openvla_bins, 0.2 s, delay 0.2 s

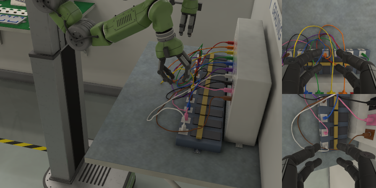R 130 -59 1165, 30 84 46, 92 -14 -37, 32, tips 18 -24 146, 18 24 147, -18 24 147, -18 -24 146. L 202 -279 1474, -6 83 56, 27 -52 81, 28, tips 19 22 146, 18 -22 146, -18 -22 146, -18 22 146. Base. Camera 816, 2 -83 -55

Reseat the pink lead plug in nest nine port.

done
